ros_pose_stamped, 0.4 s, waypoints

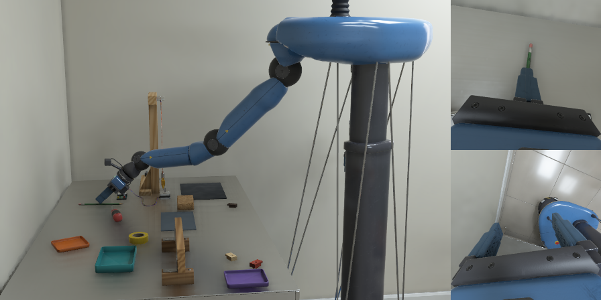R 273 -423 838, 3 -4 -100, -100 3 -4, 94. L 634 669 825, 44 59 -68, 80 -60 0, 0. Base. Camera -1339 1578 1430, 78 -60 -19, -61 -79 -1
right_pose: {position: {x: 0.2727, y: -0.4230, z: 0.8383}, orientation: {x: 0.697, y: -0.716, z: 0.025, w: 0.000}}
right_gripper: {position: 0.0940}
left_pose: {position: {x: 0.6338, y: 0.6687, z: 0.8253}, orientation: {x: -0.819, y: -0.412, z: -0.358, w: 0.181}}
left_gripper: {position: 0.0000}
base: {forward: 0.0000, left: 0.0000, turn_left: 0.000}

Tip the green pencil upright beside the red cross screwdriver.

right_pose: {position: {x: 0.2732, y: -0.4228, z: 0.8384}, orientation: {x: 0.697, y: -0.716, z: 0.026, w: 0.001}}
left_pose: {position: {x: 0.6335, y: 0.6678, z: 0.8398}, orientation: {x: -0.819, y: -0.413, z: -0.355, w: 0.181}}
left_gripper: {position: 0.0200}
base: {forward: 0.0003, left: -0.0002, turn_left: 0.000}
